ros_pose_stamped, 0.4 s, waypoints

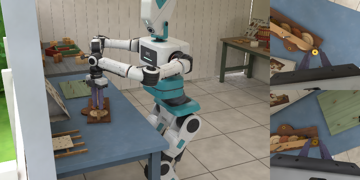R 430 -136 94, 0 0 -100, -61 -79 0, 37. L 533 141 95, 0 0 -100, -33 94 0, 37. Base. Camera 1038 1618 784, -41 -84 -36, -89 45 -1
right_pose: {position: {x: 0.4298, y: -0.1364, z: 0.0942}, orientation: {x: 0.946, y: -0.324, z: -0.001, w: 0.001}}
right_gripper: {position: 0.0370}
left_pose: {position: {x: 0.5326, y: 0.1413, z: 0.0954}, orientation: {x: -0.167, y: 0.986, z: 0.001, w: 0.001}}
left_gripper: {position: 0.0367}
base: {forward: 0.0000, left: 0.0000, turn_left: 0.000}

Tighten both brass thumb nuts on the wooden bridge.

right_pose: {position: {x: 0.4301, y: -0.1366, z: 0.0942}, orientation: {x: 0.993, y: 0.118, z: 0.000, w: -0.001}}
left_pose: {position: {x: 0.5325, y: 0.1413, z: 0.0955}, orientation: {x: -0.578, y: 0.816, z: -0.002, w: -0.001}}
